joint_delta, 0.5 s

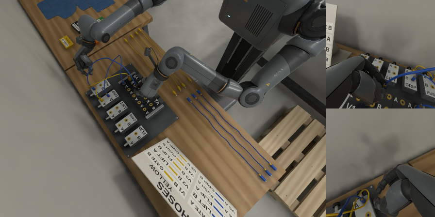R joints 52 49 -38 62 59 -55 76, 786 -352 116, 25 58 -77, 69 -67 -27, 0, tips 17 34 122, 24 56 122, 6 44 73, -13 40 65. L joints 46 13 -47 94 10 -81 115, 645 -93 151, 27 -61 -75, -81 -56 17, 0, tips 17 -35 124, 24 -57 125, 6 -45 63, -14 -43 56. Torso joints 633. Base. Camera 729 240 754, -18 -29 -94, -78 62 -5

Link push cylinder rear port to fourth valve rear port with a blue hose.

R388658507733446431484511t500493502i501509503m500500502r500500502 L510496506492519498486501t506479492i498521490m500500500r500500500 B500500500
